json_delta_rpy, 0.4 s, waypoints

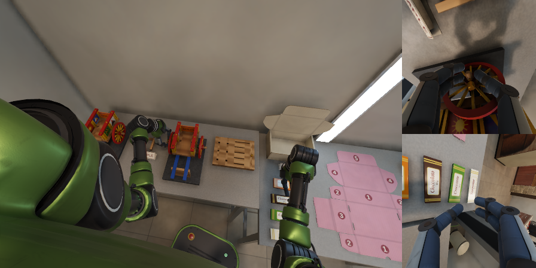R 447 -235 960, -53 -36 -77, -64 -42 64, 20, tips 0 -19 146, 12 18 146, -12 18 147. L 482 416 911, 4 -24 -97, 99 -8 6, 17, tips 0 18 146, 12 -16 146, -12 -16 147. Base. Head 25 57. Camera 97 30 1786, 49 23 -84, 42 -91 0

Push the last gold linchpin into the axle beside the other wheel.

{"right": {"position": {"x": 16.8, "y": 20.2, "z": -4.0}, "rotation": {"roll": -0.4, "pitch": -3.3, "yaw": 34.5}, "thumb": {"thumb_x": 0.0, "thumb_y": -0.3, "thumb_z": -0.7}, "index": {"index_x": 0.0, "index_y": 0.1, "index_z": 0.4}, "middle": {"middle_x": 0.0, "middle_y": -0.1, "middle_z": 0.1}}, "left": {"position": {"x": 0.4, "y": -0.6, "z": 16.6}, "rotation": {"roll": 0.1, "pitch": -0.4, "yaw": 4.5}, "index": {"index_x": 0.0, "index_y": -0.3, "index_z": -0.1}, "middle": {"middle_x": 0.0, "middle_y": 0.4, "middle_z": -0.1}}, "base": {"forward": 0.0, "left": -0.1, "turn_left": 0.0}}
